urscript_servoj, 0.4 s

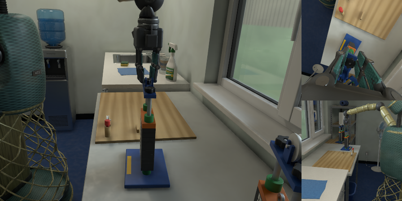R joints 139 21 24 74 -33 -73 76, 877 -286 314, 1 -1 -100, 86 50 1, 28. Torso joints 619. Base. Camera 1065 -971 494, -23 91 -35, 97 26 4
servoj([2.4223, 0.3681, 0.4140, 1.2975, -0.5735, -1.2722, 1.3256])
rq_move(192)
set_torso([0.619])
set_base([0.000, 0.000, 0.0000])

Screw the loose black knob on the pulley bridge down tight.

servoj([2.4308, 0.2297, 0.2163, 1.2361, -0.3392, -1.2357, 2.1504])
rq_move(169)
set_torso([0.620])
